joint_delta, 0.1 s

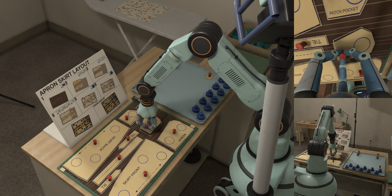R joints -12 36 103 -4 33 143, 461 104 40, -1 -1 -100, -61 -79 2, 8, tips 0 -13 145, 10 5 146, -11 6 146. Torso joints 260. Base. Camera -141 919 1126, 45 -60 -67, -80 -60 0

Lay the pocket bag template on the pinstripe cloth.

R493514489472508535492t500510495i485493491m515492492 B500500500
